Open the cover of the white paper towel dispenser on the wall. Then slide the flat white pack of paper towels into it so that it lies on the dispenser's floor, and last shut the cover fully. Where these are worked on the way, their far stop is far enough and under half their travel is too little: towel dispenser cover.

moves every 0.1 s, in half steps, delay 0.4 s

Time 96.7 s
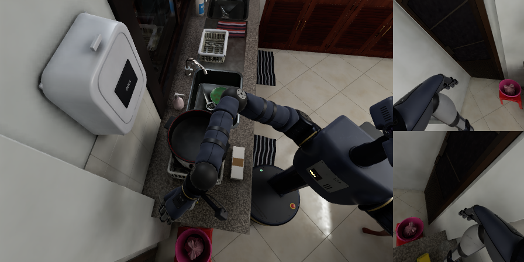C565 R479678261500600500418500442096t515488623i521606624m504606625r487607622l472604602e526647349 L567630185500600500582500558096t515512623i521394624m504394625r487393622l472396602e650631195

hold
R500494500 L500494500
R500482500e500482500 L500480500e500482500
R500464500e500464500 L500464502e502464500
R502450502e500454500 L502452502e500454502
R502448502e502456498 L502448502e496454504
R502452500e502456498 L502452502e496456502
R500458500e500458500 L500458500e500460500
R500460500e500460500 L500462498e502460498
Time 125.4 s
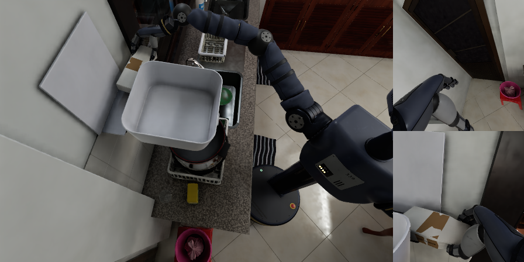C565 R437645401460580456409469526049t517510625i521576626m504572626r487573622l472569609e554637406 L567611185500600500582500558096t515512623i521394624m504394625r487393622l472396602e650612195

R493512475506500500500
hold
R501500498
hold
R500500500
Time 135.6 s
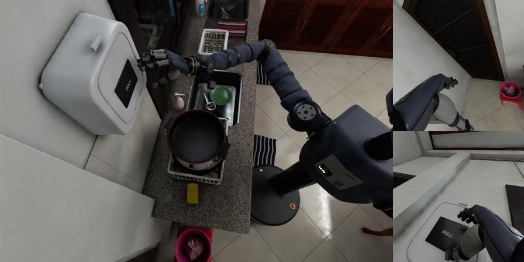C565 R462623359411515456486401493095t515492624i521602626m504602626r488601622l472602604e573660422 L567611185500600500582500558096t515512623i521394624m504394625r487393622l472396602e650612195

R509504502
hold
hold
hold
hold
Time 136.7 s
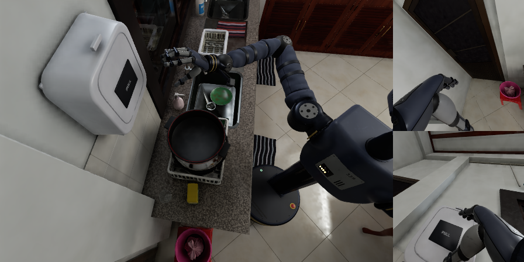C565 R474625362412515456486401493096t515488623i521606624m504606625r488607622l472603603e586660425 L567611185500600500582500558096t515512623i521394624m504394625r487393622l472396602e650612195

hold
hold
hold
hold
hold
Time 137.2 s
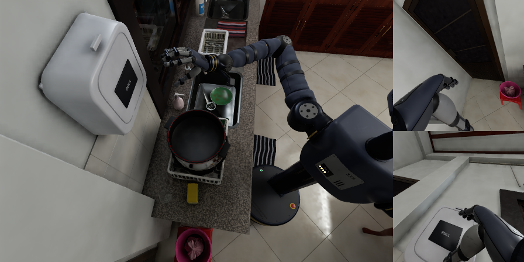C565 R474625362412515456486401493096t515488623i521606624m504606625r488607622l472603603e586660425 L567611185500600500582500558096t515512623i521394624m504394625r487393622l472396602e650612195

hold
hold
hold
hold
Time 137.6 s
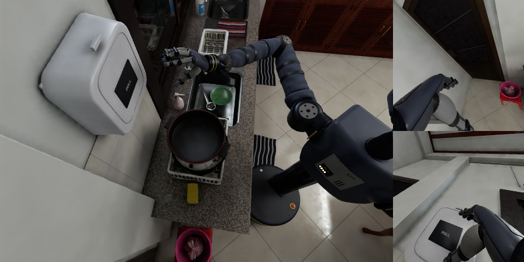C565 R474625362412515456486401493096t515488623i521606624m504606625r488607622l472603603e586660425 L567611185500600500582500558096t515512623i521394624m504394625r487393622l472396602e650612195

hold
hold
hold
hold
hold
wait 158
done
